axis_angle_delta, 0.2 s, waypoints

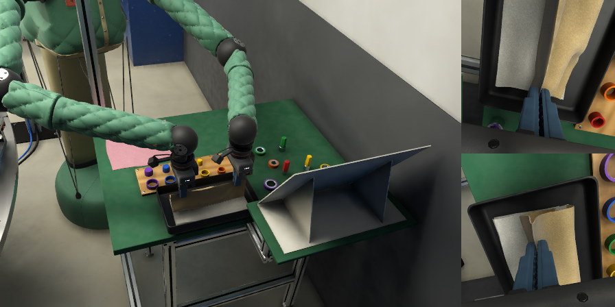R 930 -58 865, 0 0 -100, -96 29 0, 2. L 982 116 865, 0 0 -100, -96 29 0, 2. Base. Camera 1679 -519 1771, -58 50 -64, 60 80 7

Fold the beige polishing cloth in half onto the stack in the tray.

right position: 1.7 -0.5 -1.6; rotation: -0.02 -0.56 -0.83 0.8; gripper: 0.0
left position: 1.7 -0.6 -1.7; rotation: -0.14 0.81 -0.56 0.3; gripper: 0.0
base: 0.0 0.0 0.0
